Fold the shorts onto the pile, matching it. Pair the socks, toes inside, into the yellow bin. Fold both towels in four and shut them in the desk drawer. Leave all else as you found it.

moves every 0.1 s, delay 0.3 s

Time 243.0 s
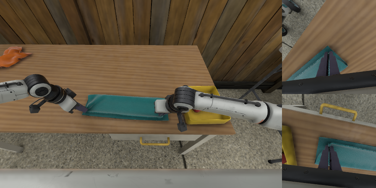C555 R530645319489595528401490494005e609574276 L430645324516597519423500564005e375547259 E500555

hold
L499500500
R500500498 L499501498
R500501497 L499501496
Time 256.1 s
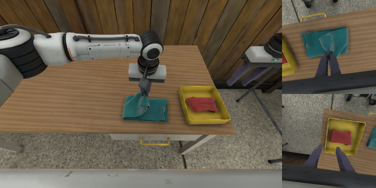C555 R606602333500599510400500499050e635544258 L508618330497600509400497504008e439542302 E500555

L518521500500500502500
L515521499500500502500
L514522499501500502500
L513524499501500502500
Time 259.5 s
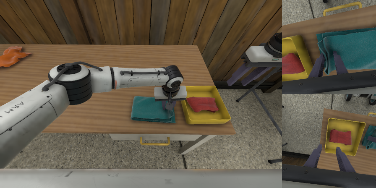C555 R606602333500599510400500499050e635544258 L540645327515599509401514503030e462559296 E500555

L508501500500500497500
L509501499500500496500
L508501499500500496500
L505501500
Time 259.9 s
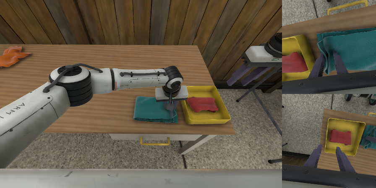C555 R606602333500599510400500499050e635544258 L543645327519598509402519503030e462561296 E500555

hold
L501502500500500499500
hold
hold
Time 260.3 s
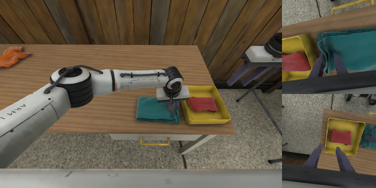C555 R606602333500599510400500499050e635544258 L546645326523597509403523503030e462562296 E500555

L500490500500500499503
L499478500500500499509e492486506
L497466500e490480508
L493457500500500500511e487478509
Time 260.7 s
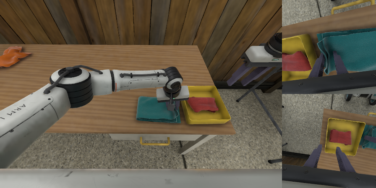C555 R606602333500599510400500499050e635544258 L546644326524597509403523503030e462562296 E500555

L483457501499500502500e482476509
L473462502499500504500e479476508
L465469502500499505500e473479506
L459476502500499505503e469484504
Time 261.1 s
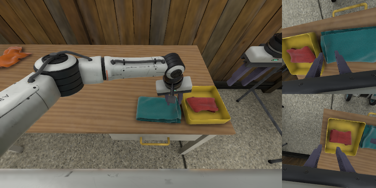C555 R606602333500599510400500499050e635544258 L544628326524597509403524504041e457554299 E500555

L455481502499499504500e465486502
L454484503499500504500
L453487503499500504500
L452490502499499503500
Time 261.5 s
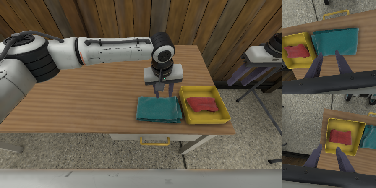C555 R606602333500599510400500499050e635544258 L528615327518598510402518502044e445545302 E500555

L452491503500499503500
L452492503500500503503e465490491
L452493503499500503500
L452494503499500503500
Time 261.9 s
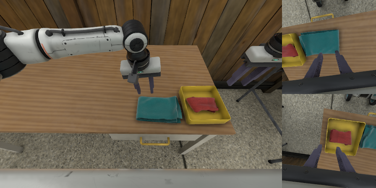C555 R606602333500599510400500499050e635544258 L507609328514599510401514501044e428541300 E500555

L452495502500500503500
L452496502500499503500
L452496503
L452497503499500502504e469495479
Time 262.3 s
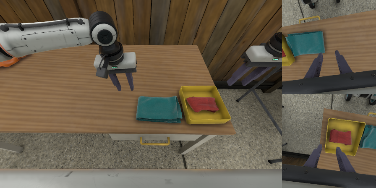C555 R606601333500599510400500499050e635544258 L488606329510599510401510501044e411537295 E500555

L451498503499500503500e473494480
L452497503e474496478
L452498502500499502500
L452499502500499502500
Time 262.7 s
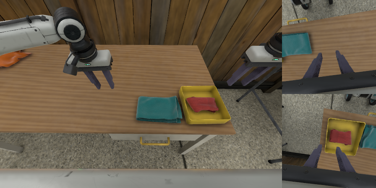C555 R606602333500599510400500499050e635544258 L463605331507599510400507501048e396536286 E500555

L452499503500500503500
L452499503
L452500503500500502500
L453500503500499502503
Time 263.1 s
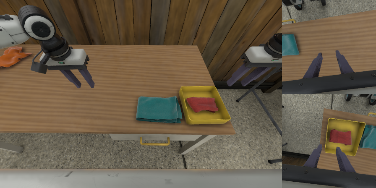C555 R606602333500599510400500499050e635544258 L445604331505599510400505500048e385536275 E500555

L462500502
L474500501
L487500501500500501500
L495500501500500501503
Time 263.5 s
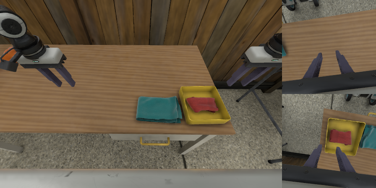C555 R606602333500599510400500499050e635544258 L421604333502600510400502500048e378536265 E500555

L500500500
hold
hold
L500500500
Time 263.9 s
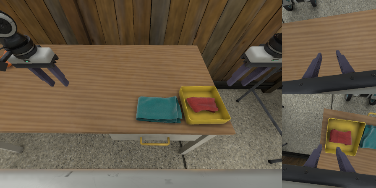C555 R606602333500599510400500499050e635544258 L416604333501600510400501500051e376536262 E500555

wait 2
B501500501
B501500506
B500500513
B499500520
B500500526
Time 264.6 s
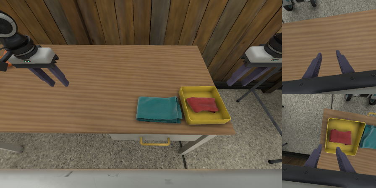C555 R606602333500599510400500499050e635544257 L416604333501600510400501500051e376536262 E500555

L499500500 B500500532
R499501501 B500500539
R499500501 L499500499 B500500545
Le499496500 B500500550
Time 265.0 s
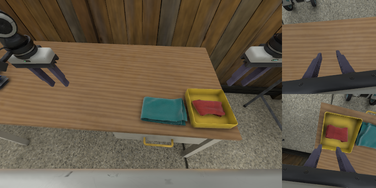C555 R606602333500599510400500499050e635544256 L416604333501600510400501500051e377536264 E500555

B500500555
B500500560
R499500500 B500500564
B500500568
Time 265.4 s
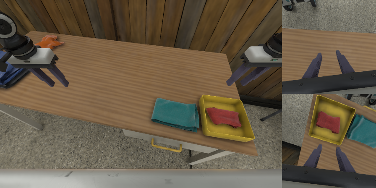C555 R606602333500599510400500499050e636544255 L416604333501600510400501500051e377536265 E500555

B500500572
B500500575
L499500499 B500500578
B500500580
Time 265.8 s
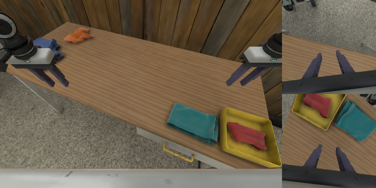C555 R606602333500600510400500499050e636544254 L416604333501600510400501500051e377536265 E500555

B500500581
B500500582
B500500582
B500500582
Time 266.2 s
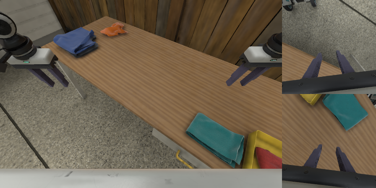C555 R606602333500600510400500499050e636544254 L415604332501600510400501500051e378536265 E500555

B500500581
B500500580
B500500578
B500500576
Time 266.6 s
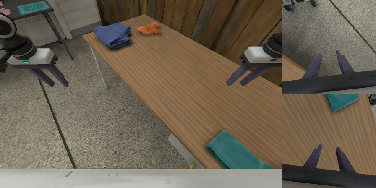C555 R606602333500600510400500499050e636544254 L415604332501600510400501500051e378536265 E500555

B500500573
B500500570
B500500566
B500500561
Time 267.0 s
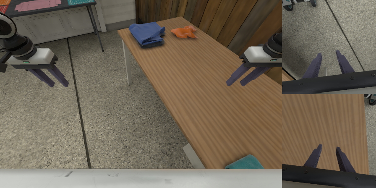C555 R606602333500600510400500499050e636544254 L415604332501600510400501500051e377536265 E500555

L501500501 B500500556
B500500552
B500500547
R501500500 B500500541
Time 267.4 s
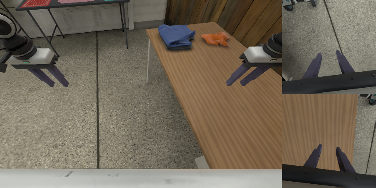C555 R606602333500600510400500499050e636544255 L416604332501600510400501500051e377536264 E500555

B500500534
B500500528
L501500500 B500500522
R500500499 B500500515
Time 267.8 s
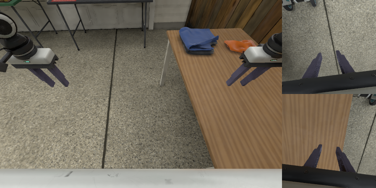C555 R606602333500600510400501499050e635544256 L416604333501600510400501500051e377536263 E500555

R501500499 L501500501 B500500508
B501500503
B504500500
B509500500
